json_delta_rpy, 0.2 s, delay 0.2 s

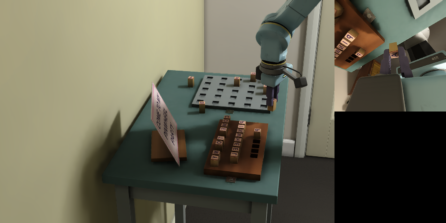R 463 61 898, 0 0 -100, -41 -91 0, 16. Camera 405 1307 1516, 24 -85 -47, -97 -25 -4

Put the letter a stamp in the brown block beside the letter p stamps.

{"arm": {"position": {"x": 8.6, "y": 33.1, "z": 0.5}, "rotation": {"roll": -0.1, "pitch": -0.2, "yaw": -14.2}, "grip": 0.09}}
